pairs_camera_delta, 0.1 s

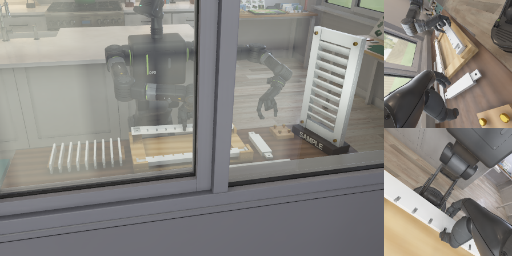R -43 -9 1795, -3 92 38, -24 -38 90, 37, tips 15 21 124, 23 72 125, 7 72 125, -10 43 56, -22 42 51. L 374 -62 1800, 15 99 6, 92 -16 35, 61, tips 15 -9 124, 24 -85 126, 6 -85 125, -10 -40 66, -22 -39 60. Base. Camera 1653, 1 -89 -45

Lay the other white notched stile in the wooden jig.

R: position x=+4 y=+8 z=+5 rotation rx=-0.3 ry=+0.1 rz=-0.6 grip=-15 thumb thumb_x=+4 thumb_y=+41 thumb_z=-16 index index_x=-2 index_y=-21 index_z=-6 middle middle_x=-1 middle_y=-21 middle_z=-8 ring ring_x=+0 ring_y=-1 ring_z=+0 little little_x=+0 little_y=+0 little_z=+0 | L: position x=+0 y=+0 z=+0 rotation rx=+0.0 ry=+0.0 rz=-0.1 grip=+1 thumb thumb_x=+0 thumb_y=+0 thumb_z=+0 index index_x=+0 index_y=+0 index_z=+0 middle middle_x=+0 middle_y=+0 middle_z=+0 ring ring_x=+0 ring_y=+0 ring_z=+0 little little_x=+1 little_y=+0 little_z=-1 | base forward=+0 left=+0 turn_left=+0.0
